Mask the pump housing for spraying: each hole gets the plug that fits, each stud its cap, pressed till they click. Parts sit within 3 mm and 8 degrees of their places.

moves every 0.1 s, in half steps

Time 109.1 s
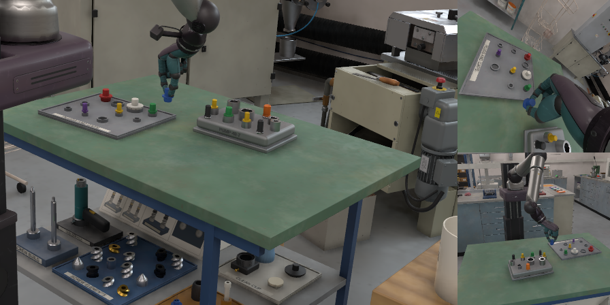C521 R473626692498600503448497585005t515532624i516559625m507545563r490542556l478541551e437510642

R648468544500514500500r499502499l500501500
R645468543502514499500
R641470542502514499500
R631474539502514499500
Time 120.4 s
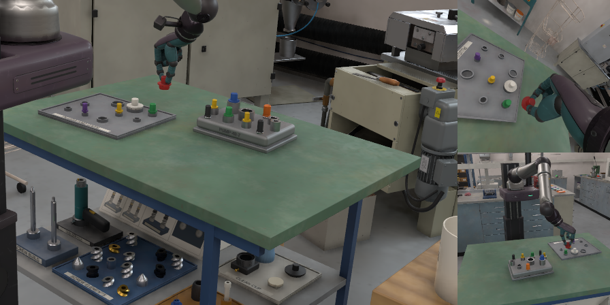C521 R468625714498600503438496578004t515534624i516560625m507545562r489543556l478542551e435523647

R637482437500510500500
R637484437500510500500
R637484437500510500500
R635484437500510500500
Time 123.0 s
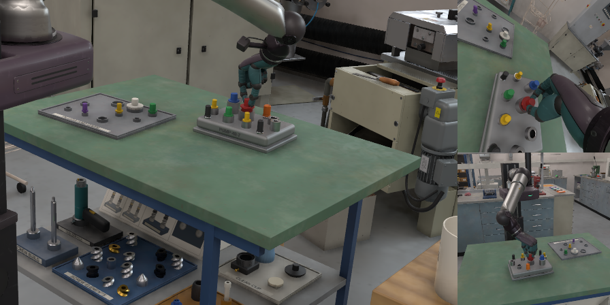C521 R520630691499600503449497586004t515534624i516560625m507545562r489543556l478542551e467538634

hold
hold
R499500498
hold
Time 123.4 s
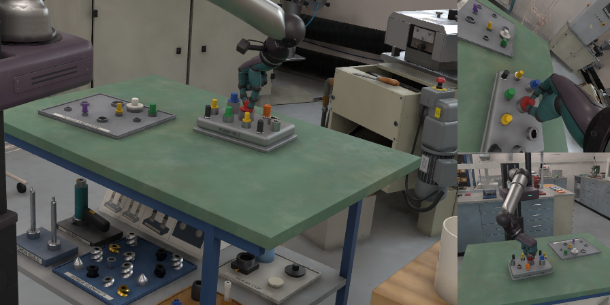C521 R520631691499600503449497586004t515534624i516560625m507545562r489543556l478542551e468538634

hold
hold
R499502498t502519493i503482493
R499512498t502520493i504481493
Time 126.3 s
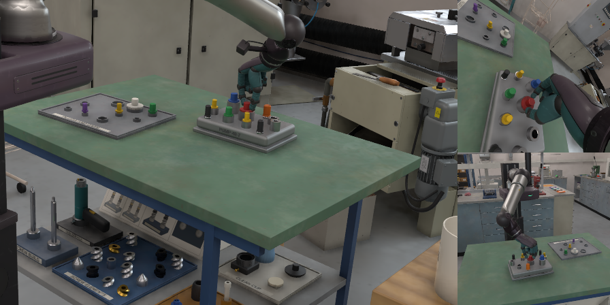C521 R520631691499600503449497586012t515527624i516567626m506543573r490541563l478540557e468539634

R488442502t500501500i500499500m500500502r500500502
R455440510l501500501
R414456520i499499500l501500501
R378482532r500499501
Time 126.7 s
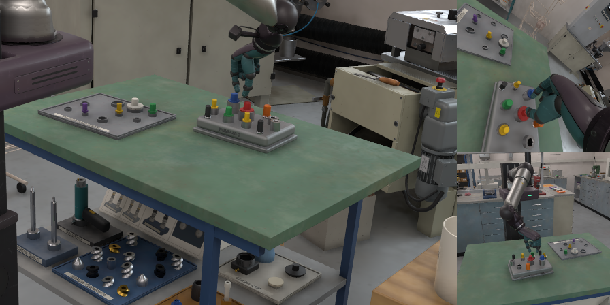C521 R512623693499600503449497586011t515528624i515566626m507544574r490541565l478540559e462530636

R359502537
R353516539l500499501
R352520537
R354522537
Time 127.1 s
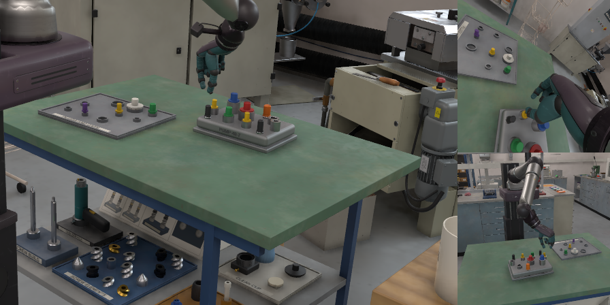C521 R490625700499600503449497586011t515528624i515566626m507544574r490540566l478539560e448522643

R356520536501500502500
R362520534
R372520533
R389522528
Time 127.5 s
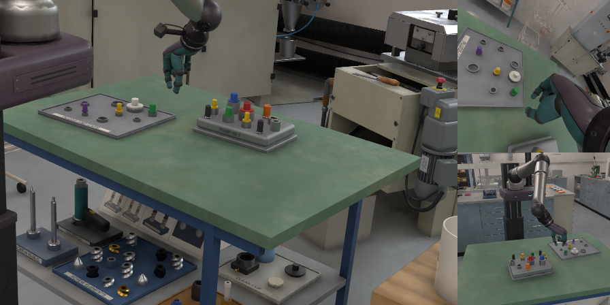C521 R469628706498600503449497586011t515528624i515566626m507544574r490540566l478539560e435519646

R410524521
R437526513
R464528507
R485524500
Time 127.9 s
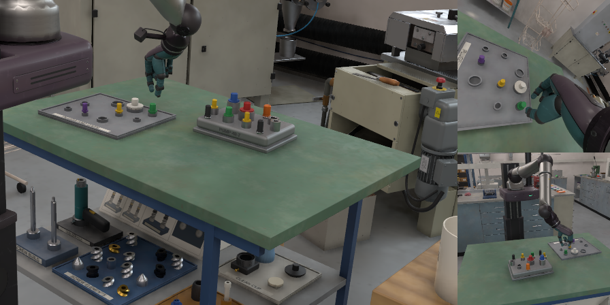C521 R460633709498600503449497586011t515528624i515566626m507544574r490540566l478539560e429519647

R496516499
R497508499
hold
hold
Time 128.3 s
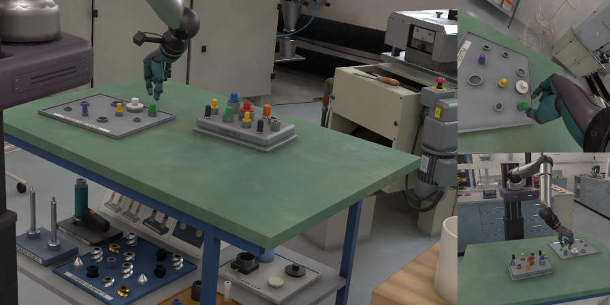C521 R459635709498600503449497586011t515528624i515566626m507544574r490540566l478539560e429521648

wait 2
R501508497
R501520497
R501532497
R501538497t500503500i501495500
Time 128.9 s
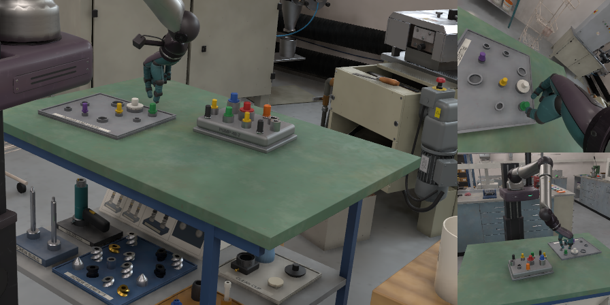C521 R459637709498600503449497586011t515528624i515566626m507544574r490540566l478539560e429523648

R501534497t500505500i501493500
R501528497i501493500
R501518496t500504500i501493500
Rt500502499i500496498
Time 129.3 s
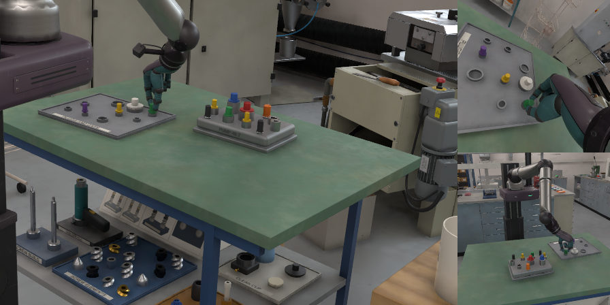C521 R459642709498600503449497586005t515532625i516559627m507544574r490540566l478539560e430526649

Rt500508497i501490496m500500498r500500499l501501498
Rt501515495i502485493m500500497r500500497
Rt502517495i503483494m500500497l501501497
R501498497m500500497r500500497
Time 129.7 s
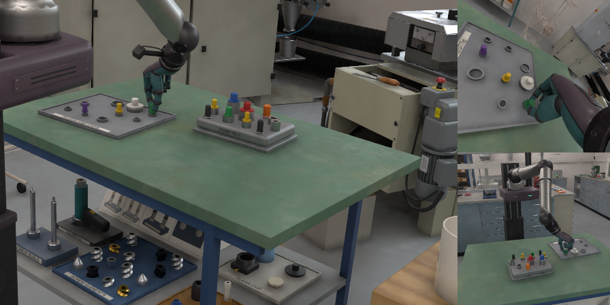C521 R459643709498600503449496586003t515533624i516557625m507544572r490540564l479540557e430527649

Ri503484494m500500497r500500497l501500498
Rm500500497l500500498
Rm500500497r500500497l500500498
R501494497
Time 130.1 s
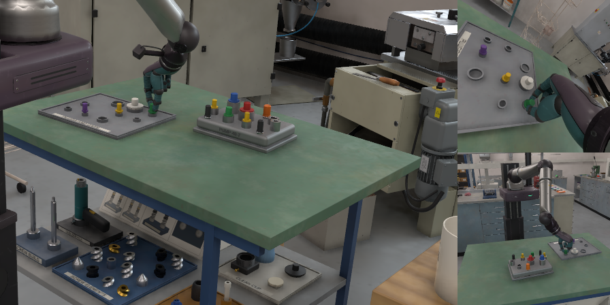C521 R459642709498600503449497586003t515533624i516558626m507544568r490540560l479540555e431527649

R501488497m500500497r500501497l500501498
R501466497
R501440497500502500500m500500497r500501498l500501498
R511412495500508500500
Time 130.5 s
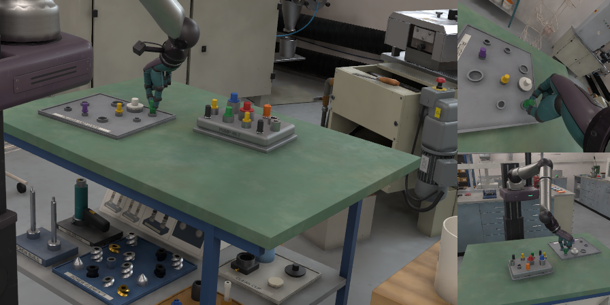C521 R459639709498600503450496586003t515533624i517558626m507544565r490541558l478541553e430524649

R526394490500514500500
R559404480500520500500m500501498r500501499l500501499
R592426472500522500500
R618454463500522500500
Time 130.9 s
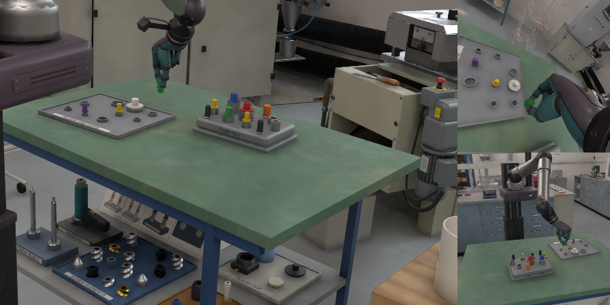C521 R466624707499600503457496590003t515533624i517558626m507545563r490542557l478542551e429513645

R632474461500522500500r500501499
R636486460500522500500
R638490457500522500500
R639492457500522500500
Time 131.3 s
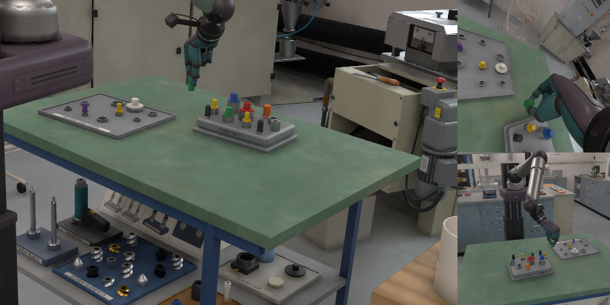C521 R486621701499600503468497595003t515533624i517558626m507545562r490543556l478542551e439514643

R639492457500522500500
R639492457500524500500
R639492457500524500500
R638492457502522499500
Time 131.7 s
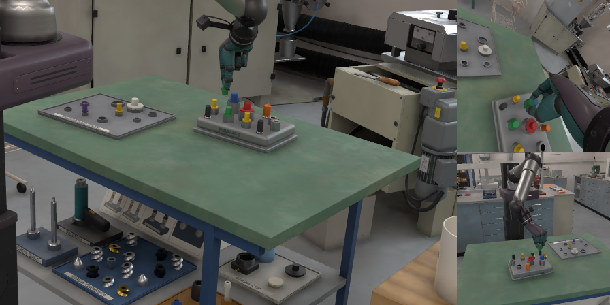C521 R508620695499600503480497598003t515533624i517558626m507545562r490543556l478542551e451518640

R636492460502522499500
R629498462502520499500
R617506464500520500500
R590522472500518500500
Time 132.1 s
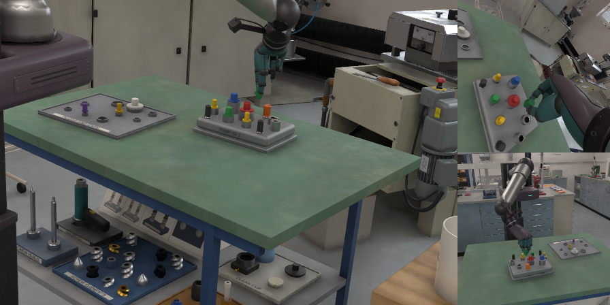C521 R528620689499600504491496600003t515533624i517558626m507545562r490543556l478542551e463525635

R561538479500516500500
R534544487
R515540493501508497500
R505530496
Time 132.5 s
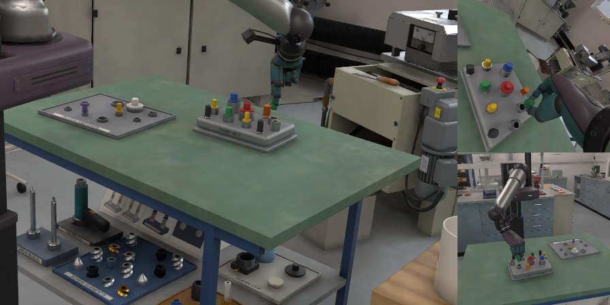C521 R536626686499600503498497600003t515533624i517558626m507545562r490543556l478542551e468532633

hold
R497508499
R497502499500500500500
hold
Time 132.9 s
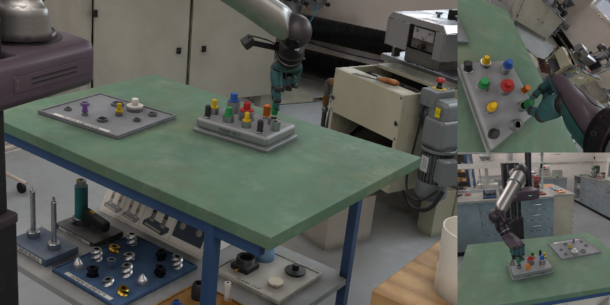C521 R536628686500600504499496600003t515533624i517558626m507545562r490543556l478542551e468533633

hold
hold
R499500498
R500502500
R500506500
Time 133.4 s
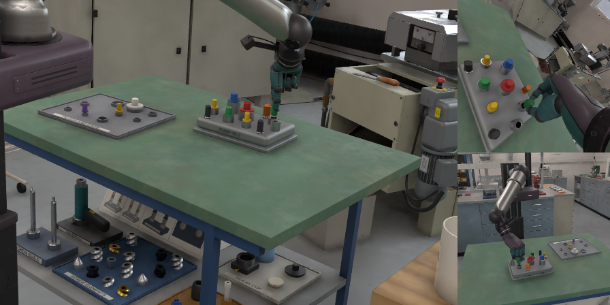C521 R536629686500600504499496600003t515533624i517558626m507545562r490543556l478542551e468533633

R500508500
R499512498
R499512498
R497514499
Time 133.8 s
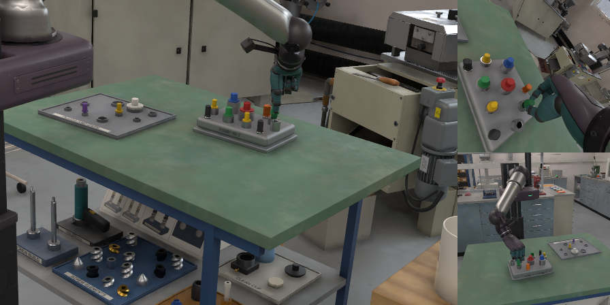C521 R536631687500600504499496600003t515533624i517558626m507545562r490543556l478542551e469535633

R497514499
R497512499
R499508498
hold
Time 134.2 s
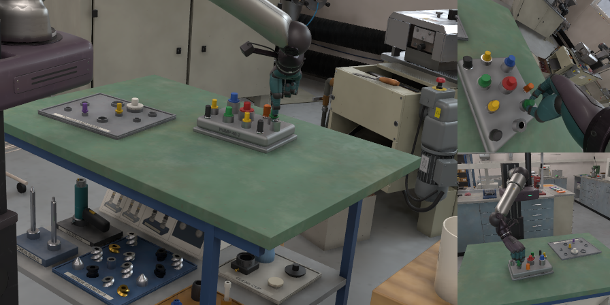C521 R536633687500600504499496600003t515533624i517558625m507545562r490543556l478542551e469536633

hold
hold
Rt502517494i503482493
R499506498t502519493i503481492
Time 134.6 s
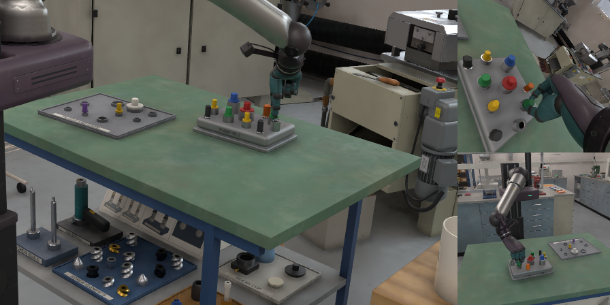C521 R536633687500600504499496600003t515533624i518557626m507545562r490543556l478542551e469536632

R499518498
R499526498
R499532496
R499534496
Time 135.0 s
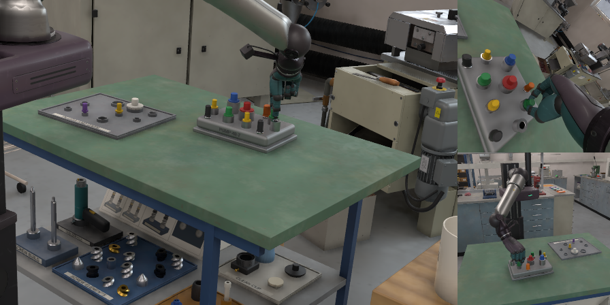C521 R536634687500600504499496600003t515533624i519557625m507545562r490543556l478542551e470538632

R499534496
R499522496
R499510496
R499500496
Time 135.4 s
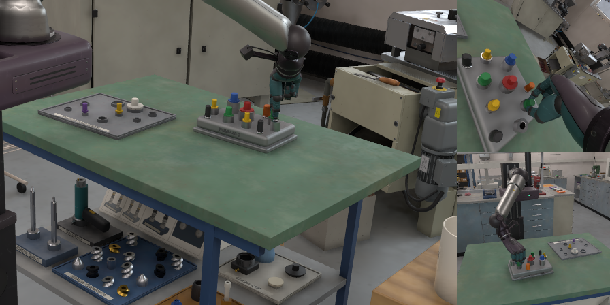C521 R536634687500600504499496600003t515532624i519556625m507545562r490543556l478542551e470539632

R499492496
R499490496
hold
hold
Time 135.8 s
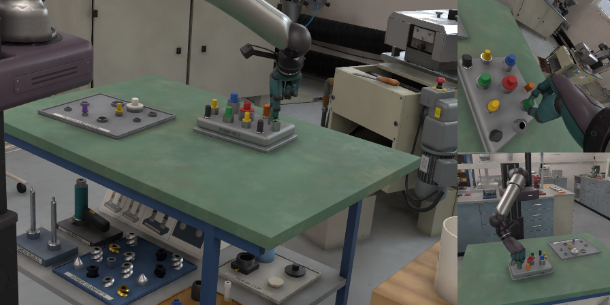C521 R536634687500600504499496600003t515532624i519556625m507545562r490543556l478542551e469537632

hold
Rt501512497i500489496
R499496496t500502499i500498499
R499500496t500498500i500501500
Rt500496500i500503500
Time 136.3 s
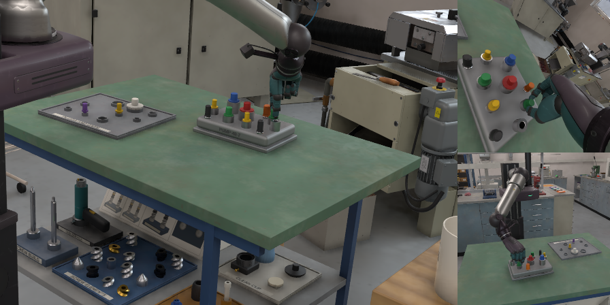C521 R536633687500600504499496600006t514530624i519559626m507545562r490543556l478542551e469537632

Rt500496500i500504500
hold
R497500499t500499500i500503500m500500501r500500501l500500501
Ri498503500m500499505r500500503l501498503
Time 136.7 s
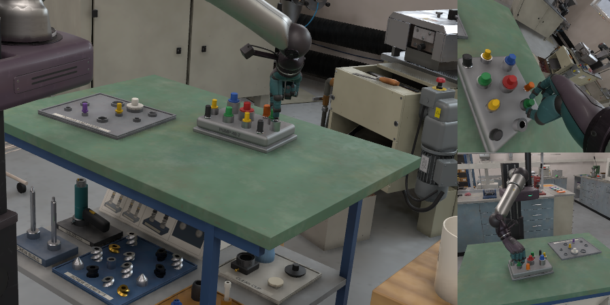C521 R536634686500600504499496600011t514527624i519563626m507545563r490543556l478542552e469537632

Ri497503500m500498507r500499504l501497504
R497496499t501501500m500498508r500498506l500499504
R499490498i498501500m500500506r500499504l500500502
R497476499m499501504r500501503l500500502
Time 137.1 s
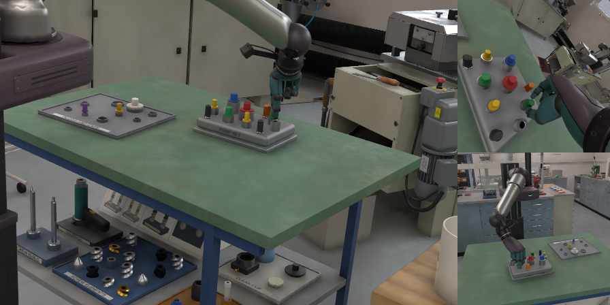C521 R536633687500600504499496600011t515528624i516565626m507543572r490541562l478540556e469537632

R491452499500498500500m499500502r500500502
R471438503500494500500t500501500i500498499m500500502r500499503l501499503
R432442511500486500500t501506499i501493498m501500500r500499502
R392462517500478500500t500501500i500498500m500501501r500499502
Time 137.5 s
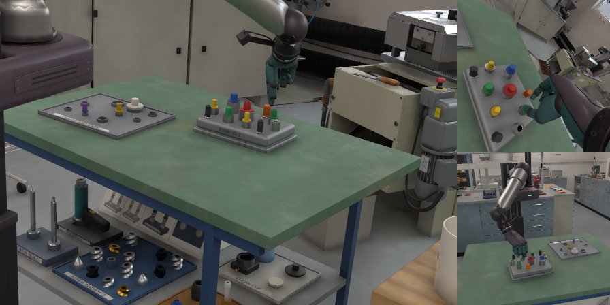C521 R531625687500600504495496600006t515531624i516561624m507543574r490540565l479539559e466530634

R364484521500474500500t500506499i500494499m500500499r500500499
R352498523500472500500t501511497i502489497m500500497r500500497l500500498
R348506522498472501500t500498501i500503501m500500501r500500501l500500501
R346508523499472503500i499507502l500500501
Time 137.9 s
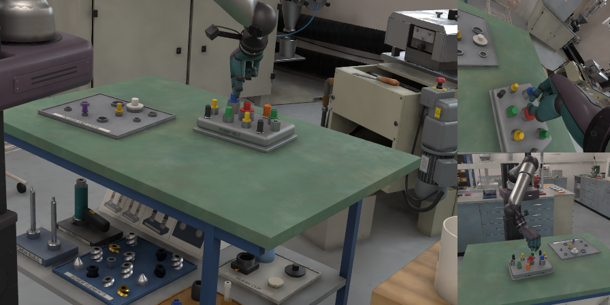C521 R509625692500600504481496598001t516535623i516558624m507543573r490540565l479539559e454521639

R346510523499472503500
R346510523500472500500
R346512523500472500500
R346510523500472500500
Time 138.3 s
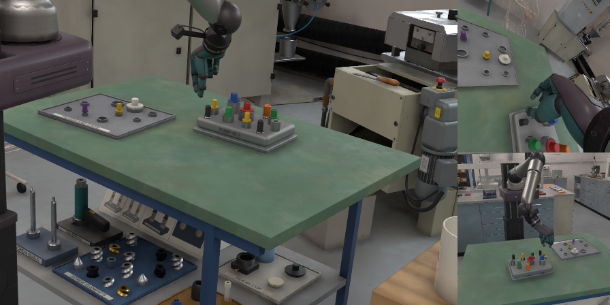C521 R485627696499600503466496594008t515530625i516563626m506544575r490540566l479539560e442516643

R346512523500470500500
R348510522500470500500
R350510521500472500500
R353510520500474500500
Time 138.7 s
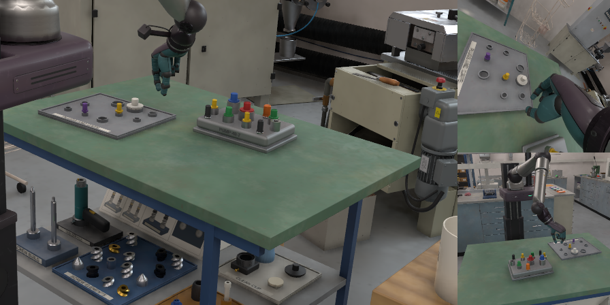C521 R462628700499600503452497588009t515530625i516563626m506544575r490540566l479539560e431512645

R362510520501474502500
R376512518501476502500
R397514513500480500500
R419520510500484500500
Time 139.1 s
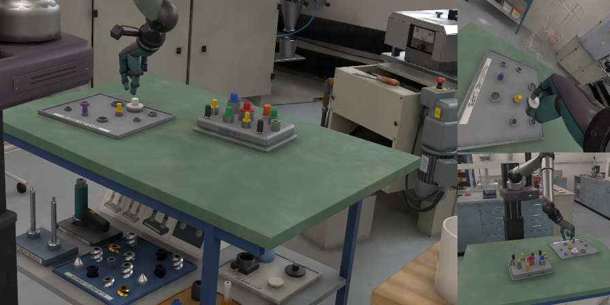C521 R443631704498600503442496581009t515530625i516563626m506544575r490540566l479539560e421511646

R449524505500488500500
R473524502
R491518499
R497512499
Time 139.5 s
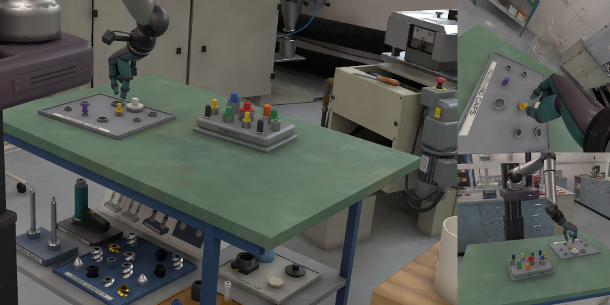C521 R438634704498600503439497579009t515530625i516563626m506544575r490540566l479539560e419514647

hold
hold
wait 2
R501508497
R501518497
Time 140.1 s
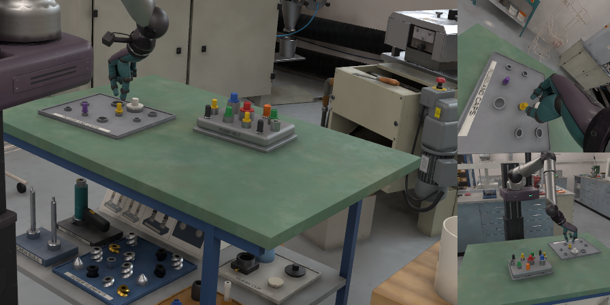C521 R438635705498600503438497579009t515530625i516563626m506544575r490540566l479539560e419515647

R501532497
R501538497t500505500i500496500
R501536496t500506500i501495500
R501528497t500506500i501494500
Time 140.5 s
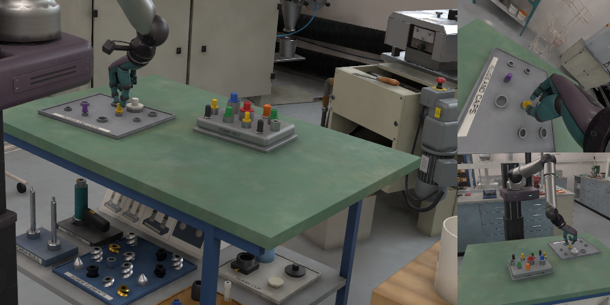C521 R438640705498600503439497579004t515533625i516560626m506544575r490540566l479539560e420519648

Rt500505500i501494500
R501508497t500502499i500497499
Rt501509497i501491497m500500498r500500498l500500499
Rt501515494i502486494m500500497r500500497l501500497
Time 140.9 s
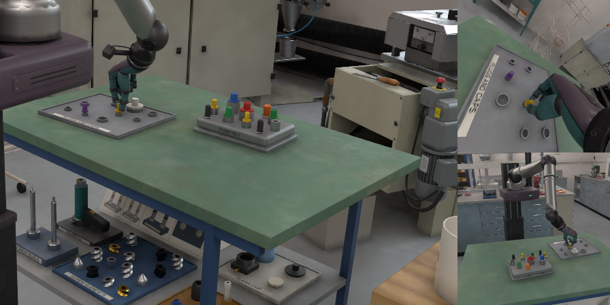C521 R438643705498600503438497579001t515535625i516558626m506544574r490540566l479539559e421521649

Rt502517493i503484493m500500497
Rt502517494i503483493m500500497r500500497l501501497
Rm500500497r500500497
Ri502485494m500500497l500500498
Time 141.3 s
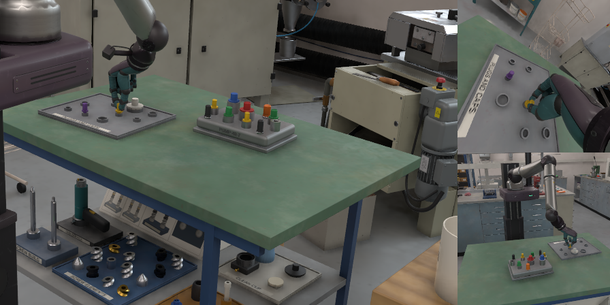C521 R438643705498600503439496579000t515538623i517556625m507544570r491540562l479540556e421521649

R501498496m500500497r500500497l500500498
R501494496
R501486496m500500497r500500497l500501498
R503464497
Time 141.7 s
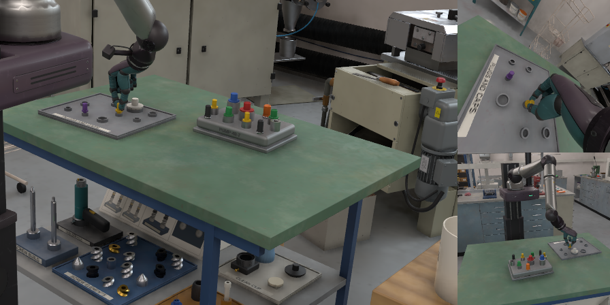C521 R438642705498600503439496579000t515538624i516556625m507544567r491540559l479540553e421520649

R507440496m500500497r499501498l500501498
R534426489500504500500
R568426477500506500500t502516494m500501498
R605440467500508500500m500501498r500501499l500501499
